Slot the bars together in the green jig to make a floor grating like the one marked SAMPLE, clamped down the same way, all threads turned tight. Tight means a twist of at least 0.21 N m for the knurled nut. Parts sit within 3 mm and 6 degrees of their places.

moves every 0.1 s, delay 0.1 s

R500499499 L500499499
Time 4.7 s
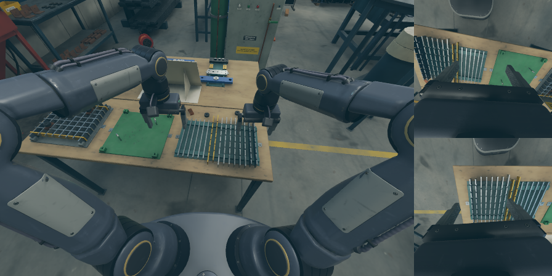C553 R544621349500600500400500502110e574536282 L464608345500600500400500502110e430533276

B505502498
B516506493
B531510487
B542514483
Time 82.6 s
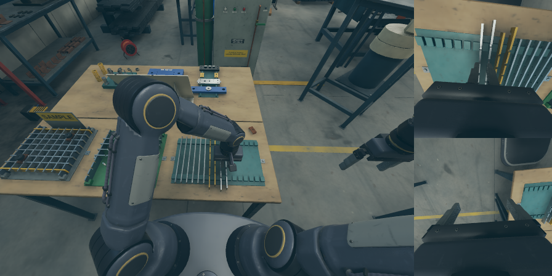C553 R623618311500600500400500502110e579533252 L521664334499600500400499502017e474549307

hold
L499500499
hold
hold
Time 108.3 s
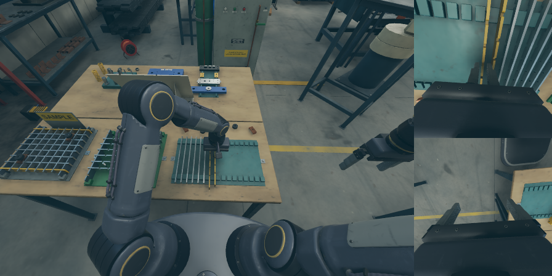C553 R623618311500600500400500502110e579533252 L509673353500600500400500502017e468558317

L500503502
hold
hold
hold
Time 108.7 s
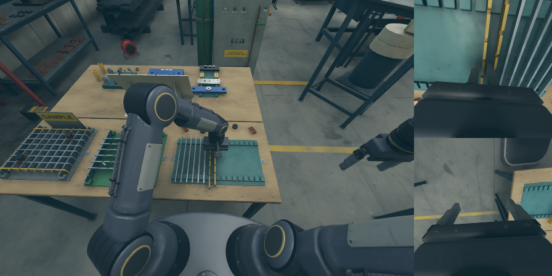C553 R623618311500600500400500502110e579533252 L509676355500600500400500502017e468560320

hold
hold
hold
hold
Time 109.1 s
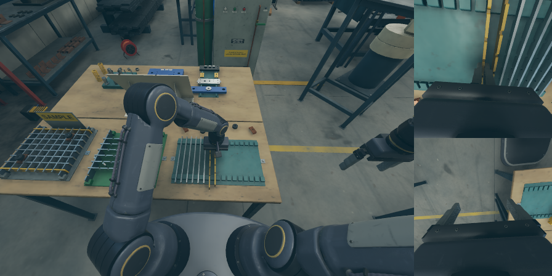C553 R623618311500600500400500502110e579533252 L509676355500600500400500502005e468560320

L499486499
L498472499e489487492
L494461501501497500500e484481487
L487457503500493500500
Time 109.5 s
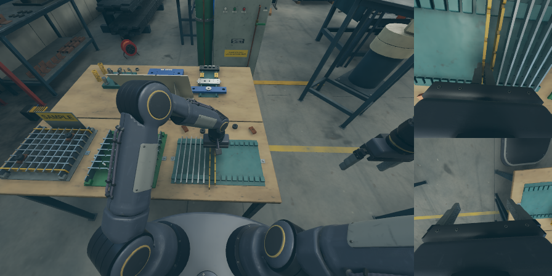C553 R623618311500600500400500502110e579533252 L508666355500600500400500500005e464555316

L475467506500488500500
L463482509500484500500
L457493511500482500500
L456497512500481500500
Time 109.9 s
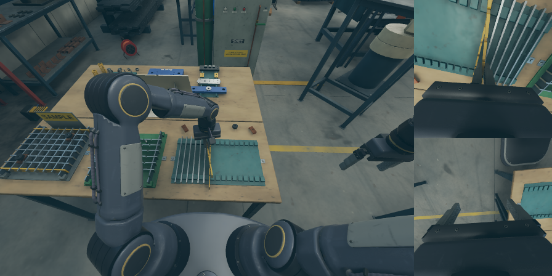C553 R623618311500600500400500502110e579533252 L497657358501600500402501482005e457550312

L455498512500481500500
L456499511500481500500
L455498511500481501500
L456498511500482501500
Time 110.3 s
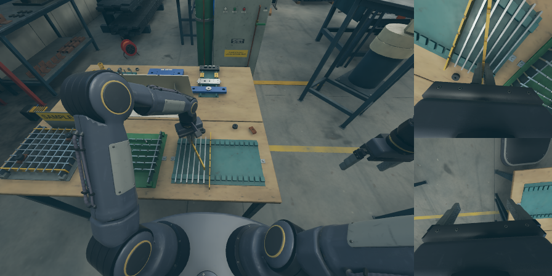C553 R624618311500600500400500502110e579533252 L475657364500600500413500451005e447548310

L455498512501481500500
L456499511500481500500
L454499511500481500500
L456498511500482500500
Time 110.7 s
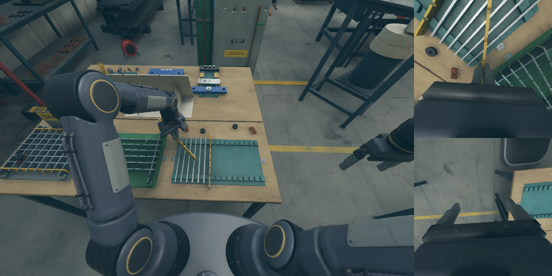C553 R624618311500600500400500502110e579533252 L456657369500600500430500428005e441549310

L456498511501482500500
L456498511501481500500
L456499511500481500500
L456499511500482501500
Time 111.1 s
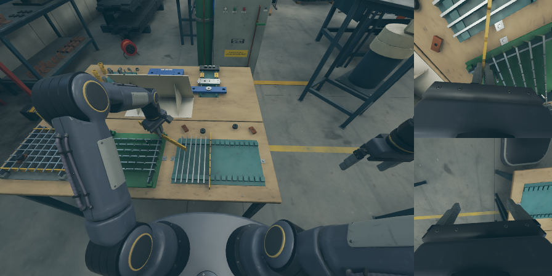C553 R624618311500600500400500502110e579533252 L437657374501600500453500412005e435551311

L456499512500482501500
L456498512500481500500
L456498511501481500500
L456499511501482500500
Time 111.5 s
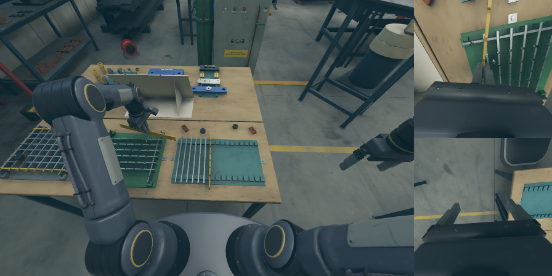C554 R624618311500600500400500502110e579533252 L418657379500600500480500402005e429555314

L457502511500485500500
L461507509500488501500
L473513506501493501500
L484515504
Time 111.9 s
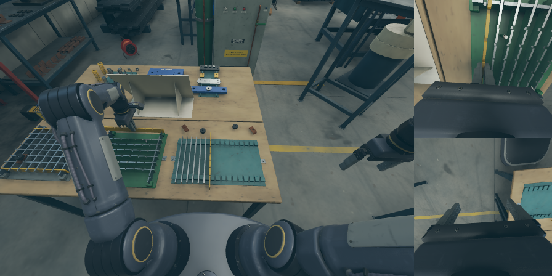C554 R624618311500600500400500502110e580533252 L402660383500600500498500400005e424563319

L494510501500500500500
hold
hold
hold
hold
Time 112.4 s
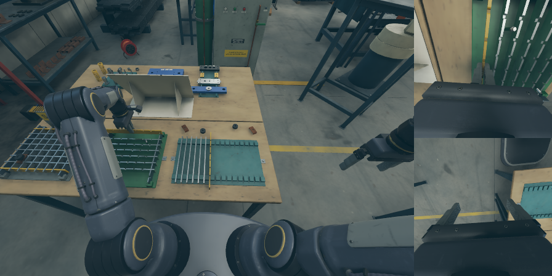C554 R624618311500600500400500502110e579533252 L401663384500600500498500400005e423565320

hold
L501498500
hold
L501498499
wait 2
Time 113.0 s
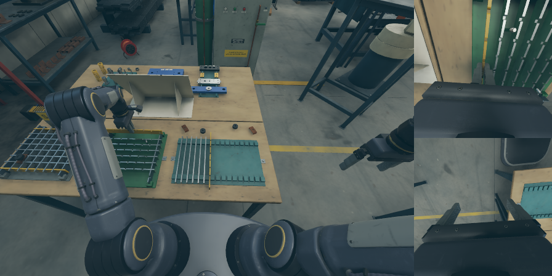C554 R624618311500600500400500502110e579533252 L401663384500600500498500400005e423565320

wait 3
L500503499
L500507498
L500509498500500499500
L500508499
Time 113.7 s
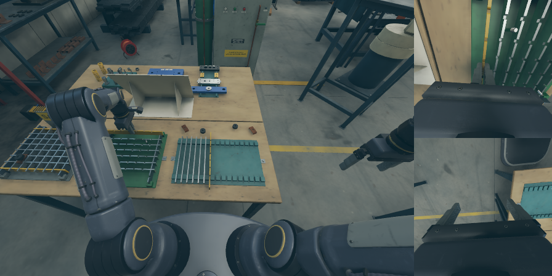C554 R624618311500600500400500502110e579533252 L401666384500600500498500400005e423566321

L500508499
L500508499
L500509499
L500510499e496507503
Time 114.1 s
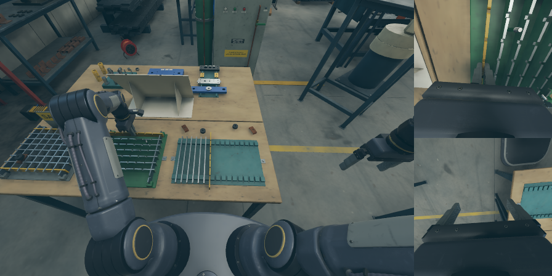C553 R624618311500600500400500502110e579533252 L401671384500600500498500400005e423568322

L500506499e496505502
Le498502501
hold
hold
L500502499500500500512
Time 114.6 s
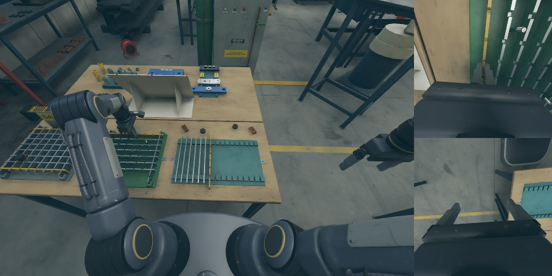C553 R624618311500600500400500502110e579533252 L401672384500600500498500400005e422569322

hold
hold
hold
hold
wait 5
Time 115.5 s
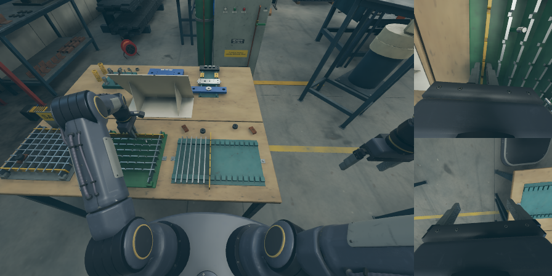C553 R624618311500600500400500502110e579533252 L401673384501600500498500400017e422570323

hold
hold
hold
L501487499
L503475498
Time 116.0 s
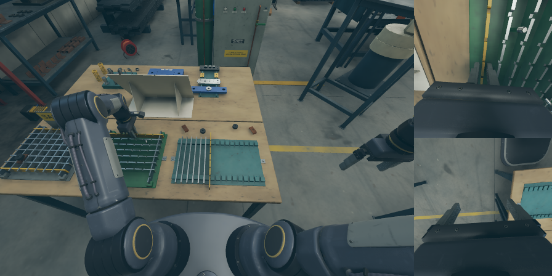C553 R624618311500600500400500502110e579533252 L401673384501600500498500400017e422570323

L513470493500506500500
L524476486500512500500
L533485483500516500500
L538493481500518500500
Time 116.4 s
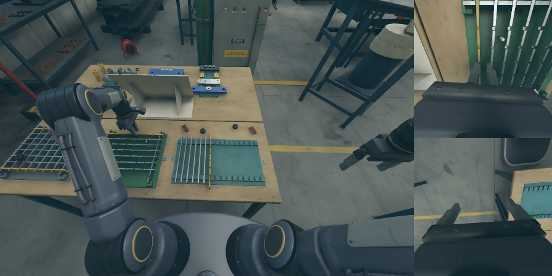C553 R624618311500600500400500502110e579533252 L410661379501600500483500401017e425559316

L539498480500518500500
L538499480500518500500
L538499480500518500500
L538499480500518500500
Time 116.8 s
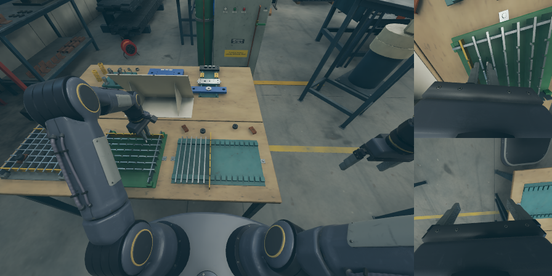C553 R624618311500600500400500502110e579533252 L425661372500600500460500408017e429553312

L538499480500518500500
L538499480500518500500
L539500480500518500500
L539500479499519500500
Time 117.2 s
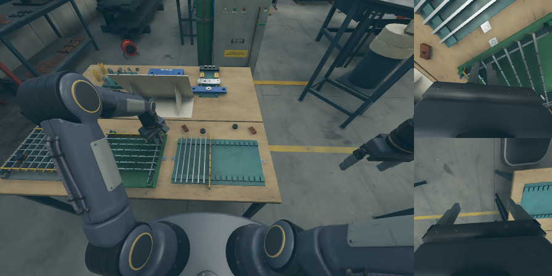C553 R624618311500600500400500502110e579533252 L442661364500600501437501423017e434548308

L537499480499518500500
L539499480500518499500
L537499480500518499500
L538500480500519500500
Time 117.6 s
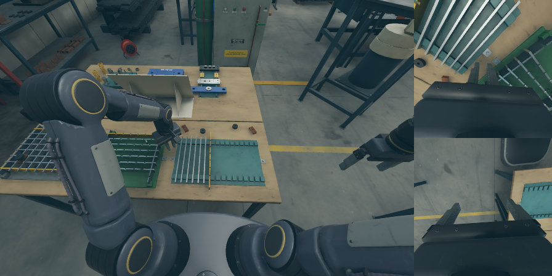C553 R624618311500600500400500502110e579533252 L460661355500600500416500445017e440545305

L539500480500518500500e511498499
L538500480500518500500
L538499480500518500500
L538499480500518500500
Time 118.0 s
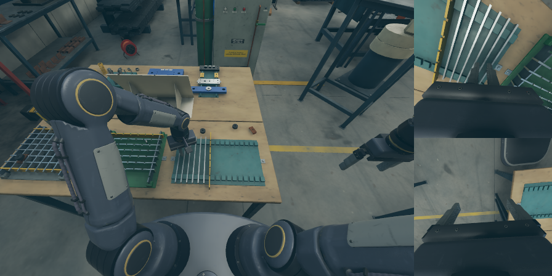C553 R624618311500600500400500502110e579533252 L477661347500600500404500470017e446544305

L538499480500518500500
L537500480500518499500
L537501480500516499500
L534503481500512500500
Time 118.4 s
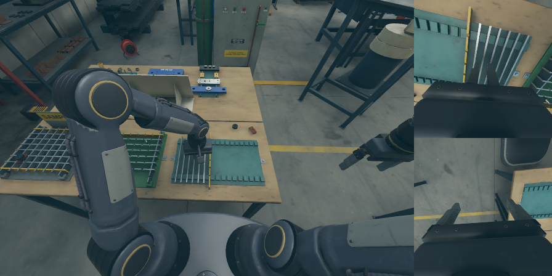C553 R624618311500600500400500502110e579533252 L494661339500600500400500496017e454544305

L527508485500507500500
L518511490
L508507496
hold
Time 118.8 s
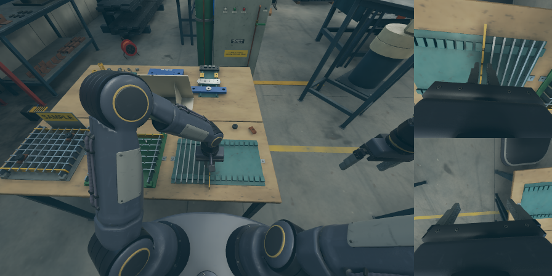C553 R623618311500600500400500502110e579533252 L502664335500600500400500502017e460545306

hold
hold
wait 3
L498500499
hold
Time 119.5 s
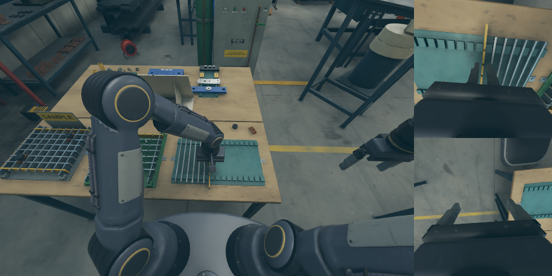C553 R624618311500600500400500502110e579533252 L502665335500600500400500502017e461546306

hold
hold
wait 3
L500505512
L500511525
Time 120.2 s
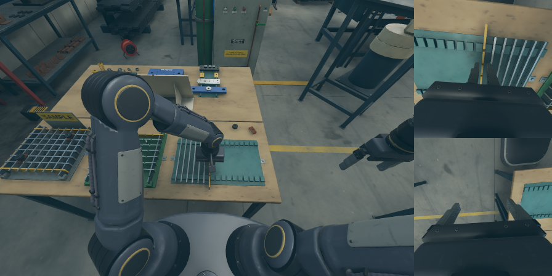C553 R624618311500600500400500502110e579533252 L502665337500600500400500502017e461547308

L500516532
L500517533
L500517525500500500500
L500515516500500500483
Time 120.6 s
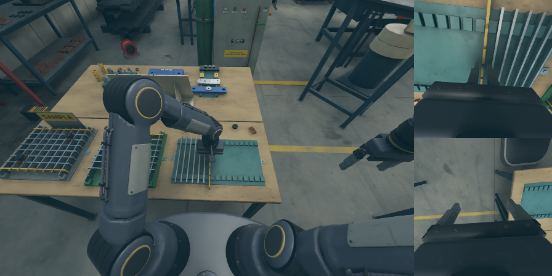C553 R623618311500600500400500502110e579533252 L503672349500600500400500502017e463553315

L499509507
L499503502
hold
hold
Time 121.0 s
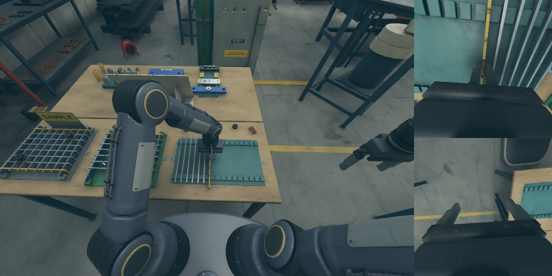C553 R623618311500600500400500502110e579533252 L503675352500600500400500502005e464558318

hold
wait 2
L499486499
L499472499
L495461498500497500500
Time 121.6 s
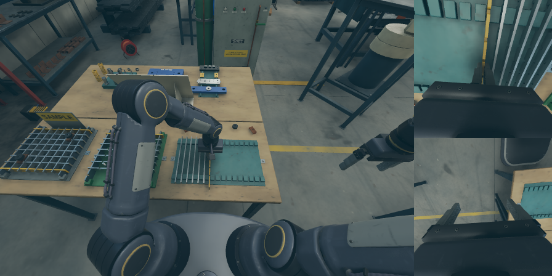C554 R623618311500600500400500502110e579533252 L502672352500600500400500502005e462554316

L488458496500493500500
L477467493500488500500
L465482490500483500500
L458493489500481500500
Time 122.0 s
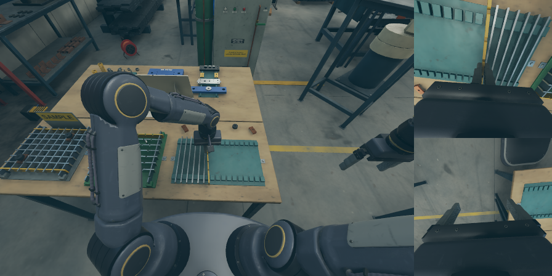C553 R623618311500600500400500502110e579533252 L496658350500600500401500489005e454546307

L456496489500481500500
L456498488500481500500
L457499488500481500500
L457499488500481500500e478493486
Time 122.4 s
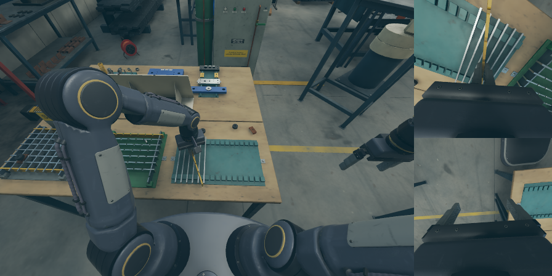C553 R624618311500600500400500502110e579533252 L477657345500600500408500461005e445541300

L458498489500482500500e478494486
L458498489500482500500
L458499488500481500500
L458499489500481500500
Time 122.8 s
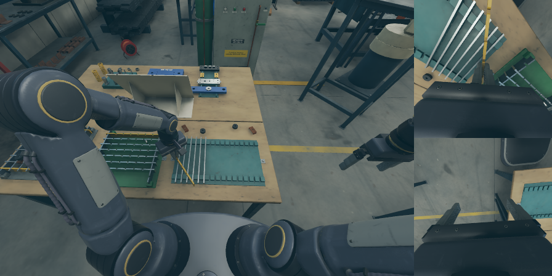C553 R624618311500600500400500502110e579533252 L459657341501600500423501437005e436538294

L458498489500482500500
L458498489500482501500
L457499488500481501500
L457499488500481500500
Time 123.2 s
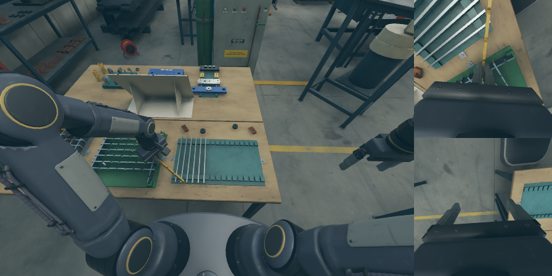C553 R624618311500600500400500502110e579533252 L441657336500600500444500417005e430537287

L458498489500481500500
L459498489500482500500
L459499489500482500500
L458499488500482500500
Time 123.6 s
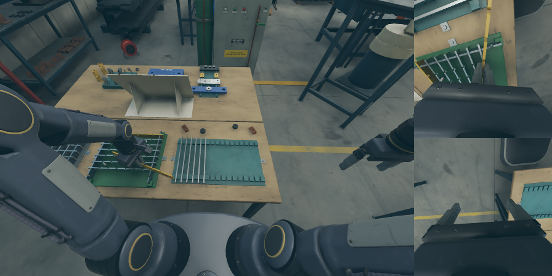C553 R624618311500600500400500502110e579533252 L423657331501600500469501405005e425536282

L458499489500482500500
L459502489500484501500
L461507489499487501500
L473513492500493500500
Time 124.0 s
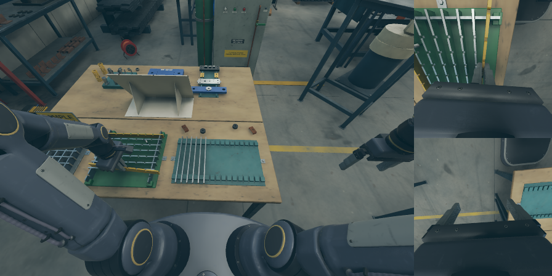C553 R624618311500600500400500502110e580533252 L405658326500600500494500400005e421537282

L485515495
L494509498
L498502499
hold
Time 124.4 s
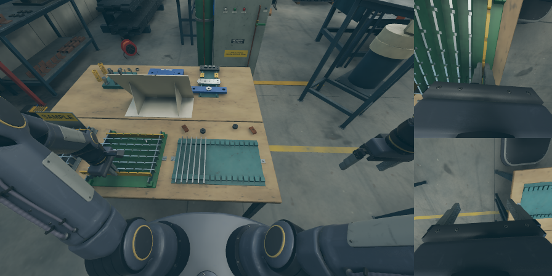C553 R624618311500600500400500502110e580533252 L400663324501600500498500400005e419540285

hold
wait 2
L501499499
L502499499
hold
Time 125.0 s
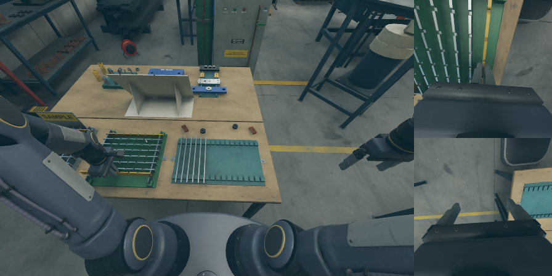C553 R624618311500600500400500502110e580533252 L400663324501600500498500400005e419540285

L500498500
hold
hold
hold
hold
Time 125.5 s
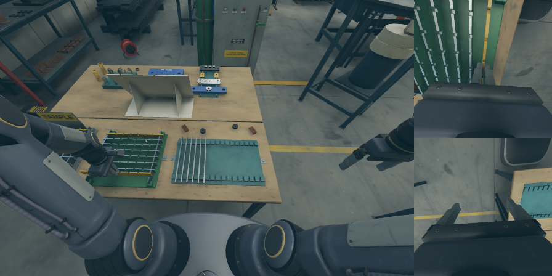C553 R624618311500600500400500502110e580533252 L400663325501600500498500400005e419540285

hold
L500503499
L500507498
L500509498
L500508499
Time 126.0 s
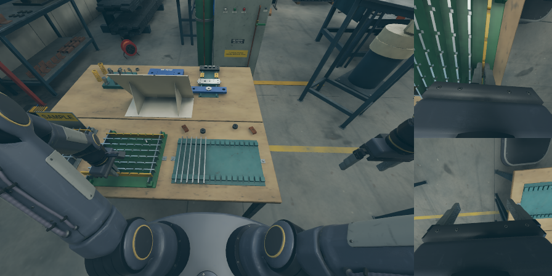C553 R624618311500600500400500502110e580533252 L400666325500600500498500400005e419540287

L501508499
L501508499
L500510499
L501511499
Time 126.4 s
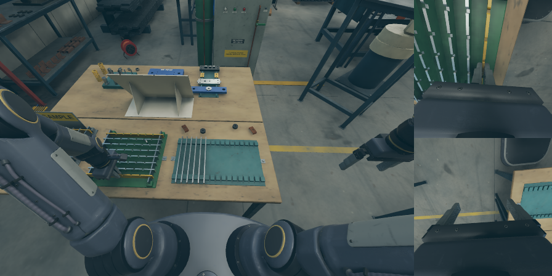C553 R624618311500600500400500502110e580533252 L400670325500600500498500400005e418542290

L501507499
L501501499500500500500
hold
hold
L501502499500500500512
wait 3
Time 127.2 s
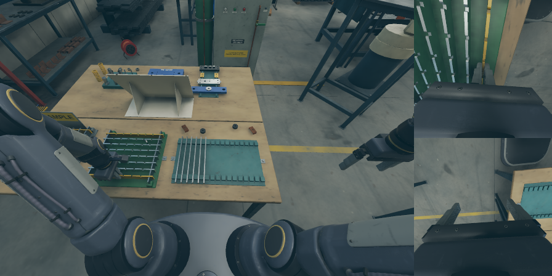C553 R624618311500600500400500502110e580533252 L400672325500600500498500400005e417544293

hold
hold
hold
hold
hold
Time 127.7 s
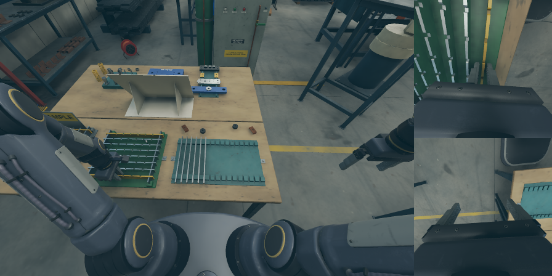C553 R624618311500600500400500502110e580533252 L400673325500600500498500400017e417544293

L500487499
L502475500500501500500
L513472501500506500500
L524477503500512500500
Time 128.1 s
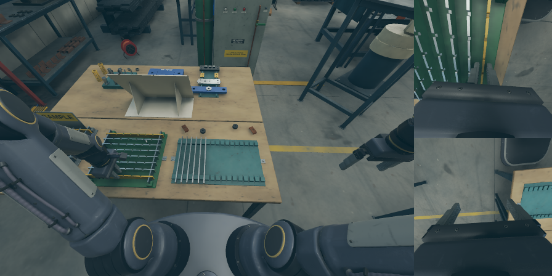C553 R624618311500600500400500502110e580533252 L402665325500600500494500400017e420540287

L532486504500516500500
L536493505500518500500
L537498505500518500500
L537499505500518500500
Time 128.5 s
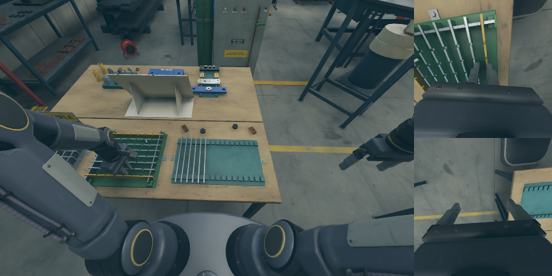C553 R624618311500600500400500502110e580533252 L415661327500600500472500404017e423537284

L537500504500518500500
L537500505500518500500
L538500505500518499500
L536499505500518499500
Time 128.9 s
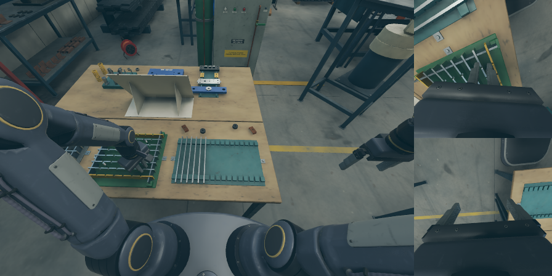C553 R624618311500600500400500502110e579533252 L431661330500600500448500415017e428537286

L537499505500519500500
L537499505500518500500
L537499505500518499500
L537500504500518499500
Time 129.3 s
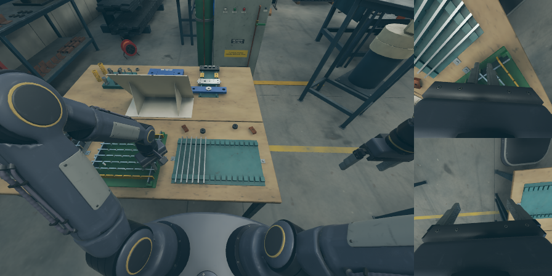C553 R624618311500600500400500502110e579533252 L449661333500600500424500435017e434537291

L536500504501518500500e511504511
L537500505501518500500
L536499505500518499500
L536499505500518499500
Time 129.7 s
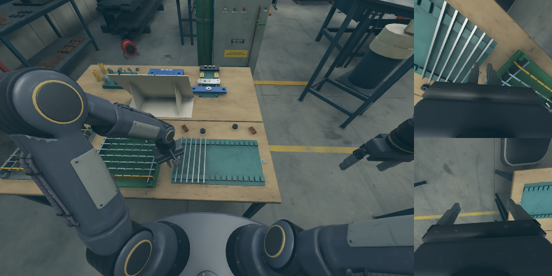C553 R624618311500600500400500502110e579533252 L465661335500600500409500458017e440539296

L536500505500518500500
L536500505500518500500
L536500505500517500500
L536500505500517499500
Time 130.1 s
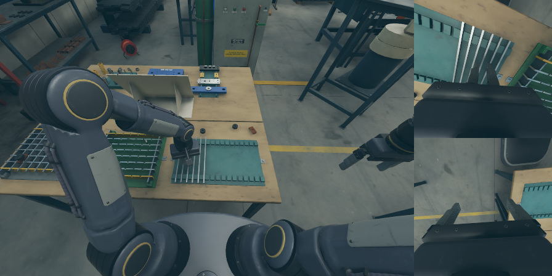C553 R624618311500600500400500502110e579533252 L479661338500600500402500481017e445541301

L536504505500516499500
L534509505501512500500
L523514503501506500500
L512516501
